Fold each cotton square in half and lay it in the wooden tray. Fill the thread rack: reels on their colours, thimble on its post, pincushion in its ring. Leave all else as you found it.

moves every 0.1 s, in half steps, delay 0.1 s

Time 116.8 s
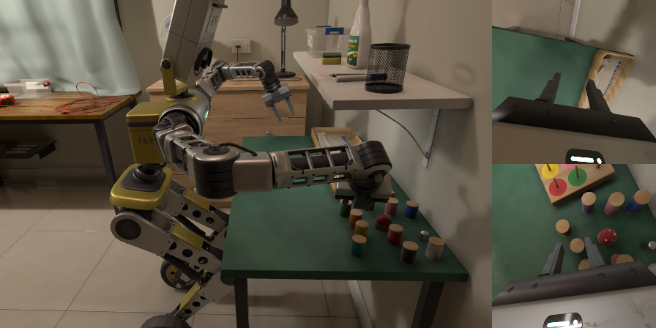C525 R566609418514582556597499477040e486565381 L542599576542591497590458494049e469558629

Re502522500 Le498494500
Re502528498
Re504526499
Re504524501 Le500500500
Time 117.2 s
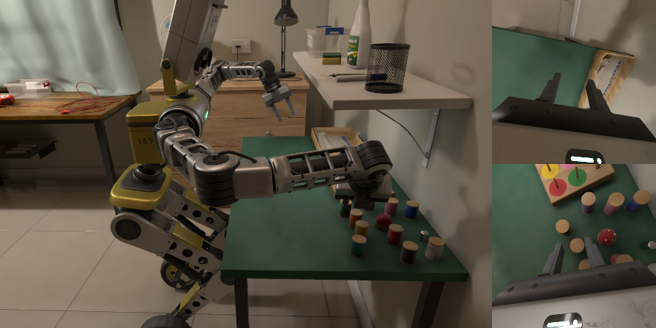C525 R566609418514582556597499477040e487570381 L542599576542591497590458494049e469558629

Re506522503
Re506524503
Re507534505
Re507532505
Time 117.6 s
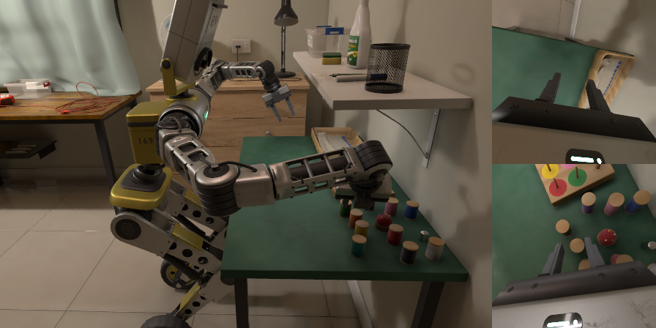C525 R566609418514582556597500477040e487576382 L542598576542591497590458494049e469557629

Re507526505
hold
hold
hold
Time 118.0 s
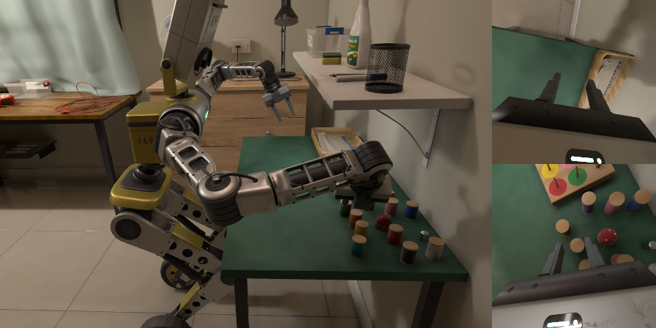C525 R566609418513582556597500477040e488579382 L542599576542591497590458494049e469557629

hold
R500504500500500502500
R502508500
R504516503
R503524505
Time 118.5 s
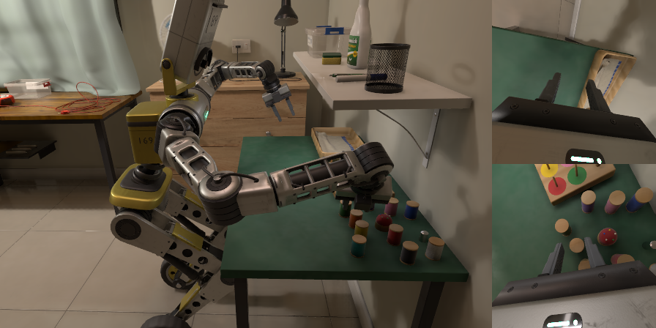C525 R566612418513582556597500477040e488580383 L542599576542591497590458494049e469557629

R503528507
R503526507
R503524505
R504522503
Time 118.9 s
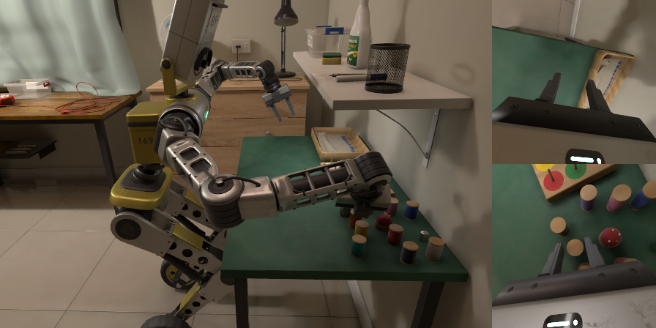C525 R567617420513582556597500477040e489582383 L542599576542591497590458494049e469557629

R502520502
R500516502
R500512502
R500508500
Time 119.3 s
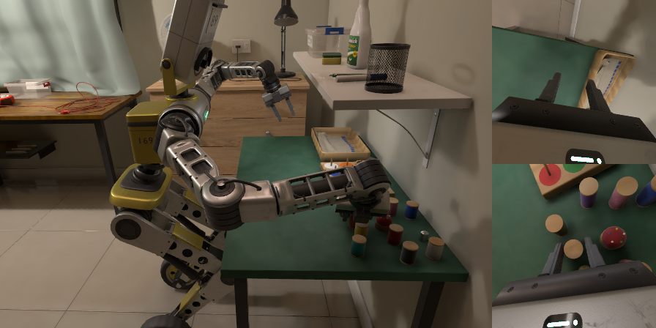C525 R567621420513582556597500477040e489583383 L542599576542591497590458494049e469557629

hold
hold
hold
R500500500500500500460
hold
